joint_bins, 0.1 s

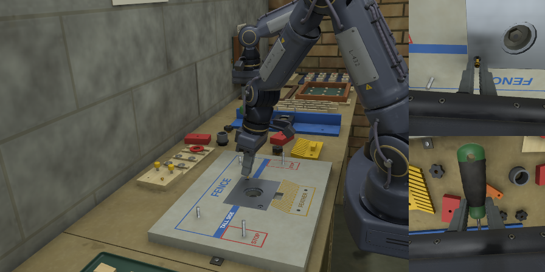R joints -9 30 -1 86 -20 69 106, 504 -193 159, 0 0 -100, 100 1 0, 25. L joints -31 32 -13 117 -30 31 40, 428 94 57, 20 -2 -98, 7 100 0, 8. Torso joints 521. Base. Camera 140 957 503, 40 -85 -35, -91 -41 -6

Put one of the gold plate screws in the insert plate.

128 128 128 128 128 128 128 0 129 129 128 128 128 127 127 0 128 128 128 128
